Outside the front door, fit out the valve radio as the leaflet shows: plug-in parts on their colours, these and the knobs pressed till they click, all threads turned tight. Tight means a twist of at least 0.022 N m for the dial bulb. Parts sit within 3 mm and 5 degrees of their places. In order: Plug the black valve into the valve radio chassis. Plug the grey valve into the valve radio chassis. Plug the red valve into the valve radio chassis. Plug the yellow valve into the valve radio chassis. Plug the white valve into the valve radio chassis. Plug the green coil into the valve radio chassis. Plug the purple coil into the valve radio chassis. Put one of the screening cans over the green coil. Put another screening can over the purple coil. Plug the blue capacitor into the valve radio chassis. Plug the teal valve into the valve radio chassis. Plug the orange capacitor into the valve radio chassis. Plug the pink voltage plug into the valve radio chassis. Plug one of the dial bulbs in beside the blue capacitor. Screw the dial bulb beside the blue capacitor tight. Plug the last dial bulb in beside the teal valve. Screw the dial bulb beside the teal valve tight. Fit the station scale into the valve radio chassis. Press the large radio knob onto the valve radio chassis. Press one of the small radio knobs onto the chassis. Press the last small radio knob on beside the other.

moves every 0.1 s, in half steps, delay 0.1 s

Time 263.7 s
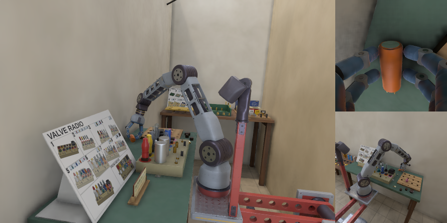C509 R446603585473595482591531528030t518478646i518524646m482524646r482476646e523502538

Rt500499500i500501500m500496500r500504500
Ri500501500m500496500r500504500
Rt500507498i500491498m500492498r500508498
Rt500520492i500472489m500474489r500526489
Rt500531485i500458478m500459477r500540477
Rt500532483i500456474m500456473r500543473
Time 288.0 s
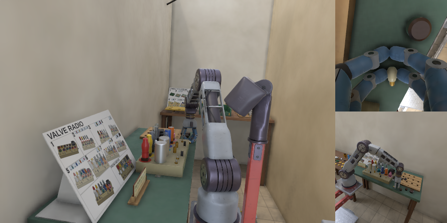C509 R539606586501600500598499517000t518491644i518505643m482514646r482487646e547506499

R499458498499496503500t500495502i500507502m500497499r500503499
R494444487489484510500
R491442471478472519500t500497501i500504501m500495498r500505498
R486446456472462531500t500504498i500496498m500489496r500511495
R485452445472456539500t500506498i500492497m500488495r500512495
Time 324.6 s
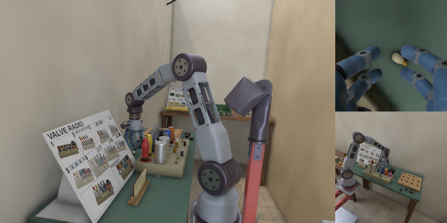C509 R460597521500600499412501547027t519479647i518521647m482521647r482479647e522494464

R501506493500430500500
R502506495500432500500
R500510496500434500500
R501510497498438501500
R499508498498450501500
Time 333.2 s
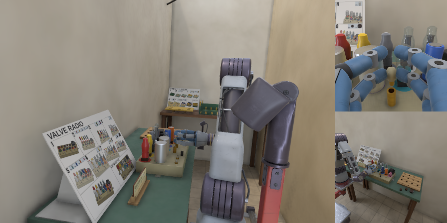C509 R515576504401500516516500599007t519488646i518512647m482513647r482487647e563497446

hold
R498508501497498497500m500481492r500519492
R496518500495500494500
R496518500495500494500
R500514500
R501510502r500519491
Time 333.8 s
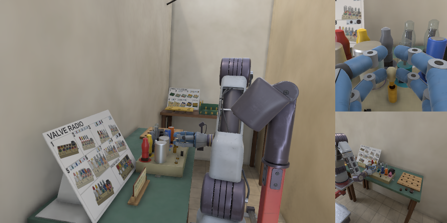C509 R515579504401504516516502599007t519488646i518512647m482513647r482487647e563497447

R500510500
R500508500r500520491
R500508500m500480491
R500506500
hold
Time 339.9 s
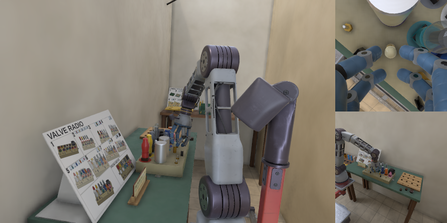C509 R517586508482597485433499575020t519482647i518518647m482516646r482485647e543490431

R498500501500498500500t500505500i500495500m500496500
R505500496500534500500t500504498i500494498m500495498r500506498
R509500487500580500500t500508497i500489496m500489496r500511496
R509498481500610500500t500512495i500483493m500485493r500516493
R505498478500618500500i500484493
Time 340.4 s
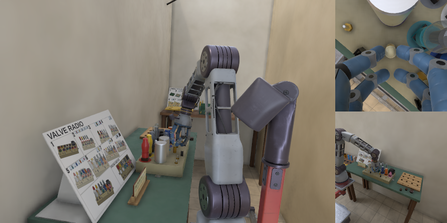C509 R518586506478597491459500591011t519486646i518514646m482507644r482494644e545488425

R501498479500616500500t500512495i500483493m500490496r500511495
R497498479501614502500i500484493m500491496r500510495
R494498483501594502500t500506498i500491497m500495498r500505498
R495498489501558502500t500501500i500499500m500499500r500501500
R498498496500524500500t500499500i500501500m500501500r500499500
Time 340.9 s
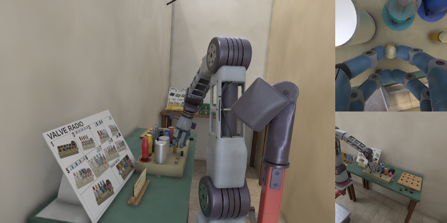C509 R518586502479597513548499587011t518486647i518514647m482507644r482495644e546485410

R500500500500502500500
R503500505500476500500t500499499i500501499m500501499r500499499
R505500511500436500500r500499500
R506500517499404498500t500496500i500504500m500504500r500496500
R503500521499388498500t500495500i500504500m500508501r500491501
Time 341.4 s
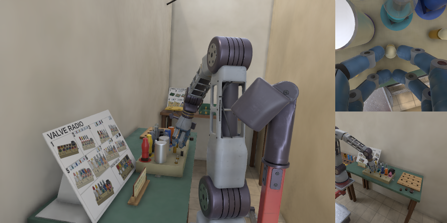C509 R518586503477597507527499596015t518484646i518516646m482509644r482493644e546486416

R498502523500384500500t500497500m500509502r500490502
R492502521500382500500m500507502r500491502
R491500518500394500500t500503500i500497500m500501502r500500502
R493500510500428500500t500504500i500495500m500498501r500503501
R498500505500466500500t500504500m500496500
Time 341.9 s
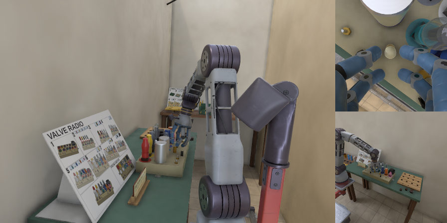C509 R517585508481597485436499577020t518482646i518518647m482517646r482483647e543490431

R498500501500492500500t500504500i500495500m500496500r500504500
R501500497500518500500t500501500i500499500m500499500
R507500490500562500500t500504498i500493497m500494498r500507497
R510500484500598500500t500508496i500488494m500489495r500512494
R508500479500616500500t500511495i500484493m500486493r500515493
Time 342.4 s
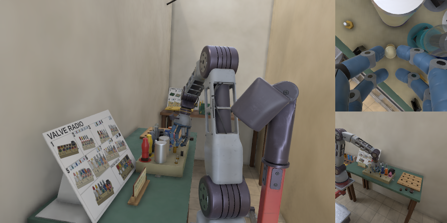C509 R518586507479597489452499588012t518485646i518514646m482511645r482491645e544488426

R503498479500618500500i500485494m500490495r500510495
R499498478501616502500i500485494m500491496r500509496
R495498480501606502500t500508498i500489496m500493498r500506498
R496498486499572503500t500503499i500496499m500498499r500502499
R497498493498536501500t500500499i500501500m500501500r500499500
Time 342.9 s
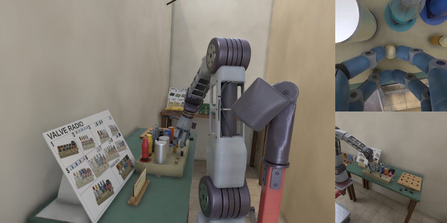C509 R518586502479597512546499589011t518486646i518513646m482507644r482495643e546485410

R499500498500508500500t500499500
R501500502500490500500t500499500m500501500r500499500
R504500509500452500500t500499500i500500499r500499500
R505500515500416500500t500497500i500502499m500503500r500497500
R503500521500394500500
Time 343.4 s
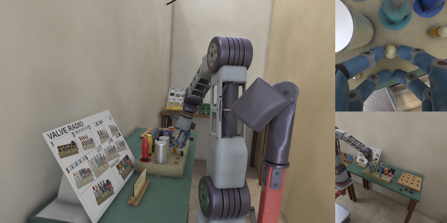C509 R518586503477597509534499594015t518484646i518515646m482509644r482493644e546486414

R501500522500386500500t500499500i500502500r500498500
R497502521500382500500i500502500m500505501r500494501
R491502519500384500500t500499501i500501501m500505503r500495503
R491500513500412500500t500503501i500498501m500501503r500498503
R494500507500450500500t500504501i500497501
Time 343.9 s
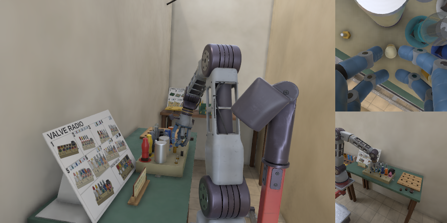C509 R517586507480597486439500580020t518482646i518518646m482515646r482487645e543490431

Rt500505500i500496500m500497500
R500500500500504500500t500502499i500498499r500502499
R504500494500544500500t500506498i500493497m500492497r500508497
R509500487500588500500t500510496i500487495m500487495r500514495
R509498481500614500500t500512495i500484494m500484493r500515493
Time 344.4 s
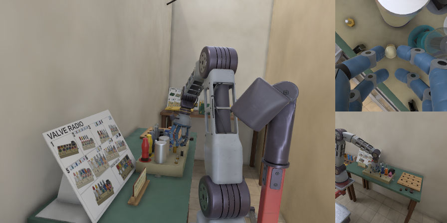C509 R517586507480597487445500583012t518486647i518514646m482510645r482492645e544489428

R505498478500620500500m500489495r500511495
R501498478500616500500
R497498479500612500500t500510496i500487495m500491496r500508496
R495498485500586500500t500505498i500494498m500496498r500504498
R496498491500550500500t500499500i500499500m500499500r500501500
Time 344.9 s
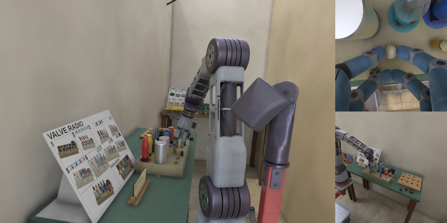C509 R518586503478597510541500591011t518487646i518514646m482507644r482495644e546485411

R498500496501520502500i500500499m500501500r500499500
R500500500t500499500i500501500
Rm500501500r500499500
Rt500499500i500501500m500502500r500499500
Rt500495500i500505500m500506500r500494500
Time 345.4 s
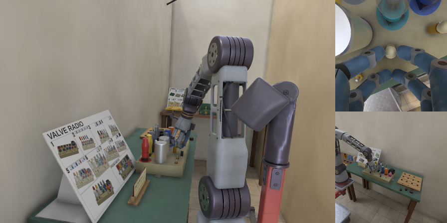C509 R517586502479597514554500584015t518484647i518515646m482509645r482493645e546485410

Rt500495500m500508501r500490501
R500500500499496498500m500508501r500490501
R501500502499486498500t500500499i500501501m500506502r500493502
R504500509500452500500t500501500m500504501r500496501
R507500515500418500500i500499500
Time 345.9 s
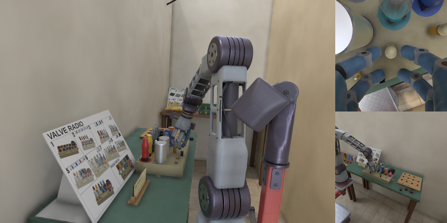C509 R518586502478597510541499591023t518480646i518520647m482518646r482482646e546485412

R503500521500394500500
R499500521500386500500r500499500
R495502522500382500500
R491502519500384500500t500501500i500499500m500499500r500500501
R492502515500412500500t500505500i500496500m500496500r500504500
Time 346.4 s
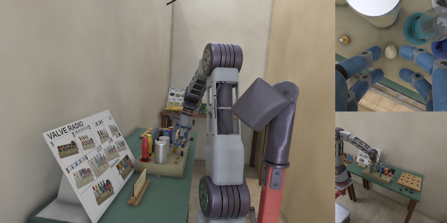C509 R517586507480597488446499584022t518481647i518519647m482519646r482481646e544489429

R494500507500452500500t500505500i500495500
Rt500505500i500495500m500496500r500506500
R500500500500504500500t500501500i500498500m500498500r500502500
R506500493500544500500t500505498i500495498m500495498r500505498
R509500487500586500500t500509496i500489495m500489495r500510495
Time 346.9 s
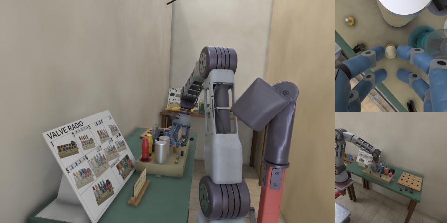C509 R517586507481597485438500579013t518485647i518514647m482514646r482486646e543490431

R509498481500612500500t500512495i500484493m500486494r500514494
R505498478500618500500
R501498478500616500500t500512495i500484494m500492497r500508497
R497498479501612502500i500485494
R495498485501588502500t500505498i500493497m500497499r500503499
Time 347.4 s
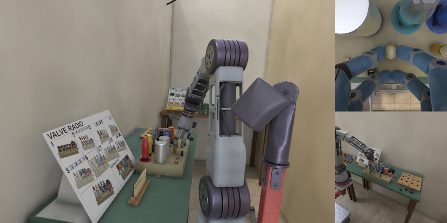C509 R518586503477597508533500594010t518487646i518513646m482506643r482494643e546486413

R496498491500550500500t500499500i500500499m500501500r500500499
R499498498500518500500i500500499r500499500
R500500500500500500500t500499500i500501500m500501500
R503500505500468500500t500499500m500501500r500499500
R506500513500428500500t500499500i500502500m500502500r500498500
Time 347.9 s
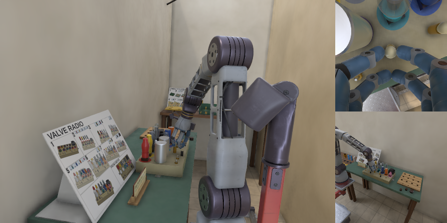C509 R517586502479597512546499589015t518485647i518516646m482508643r482493643e546485411

R507500519500400500500t500497500i500503500m500503500r500496500
R501500522500388500500m500503500r500497500
R497500521500384500500t500498500m500505501r500495501
R492502521500382500500m500506502r500494502
R490502516500398500500t500504500i500498500m500503503r500497503
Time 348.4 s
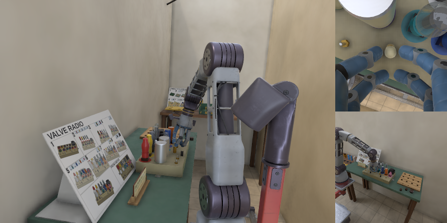C509 R518586507478597489453499588021t518482647i518518646m482513644r482487644e544489427

R493502510499436498500t500505500i500496501m500500503r500500503
R497500503500472500500t500505500
R498500501500496500500t500503500i500495500m500497500r500503500
R503500497500526500500t500503498i500496498m500496498r500504498
R508500490500570500500t500508497i500491496m500491496r500509496
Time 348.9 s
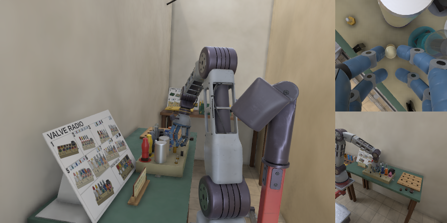C509 R517586508482597484434500575013t518485647i518514647m482512646r482488646e543490431

R509498482500604500500t500512495i500486494m500487494r500513494
R506498480500618500500i500486494m500488495r500512495
R501498479500618500500t500512495i500484493m500490496r500510496
R499498478501614502500
R496498482501600502500t500508497i500490496m500494498r500506498
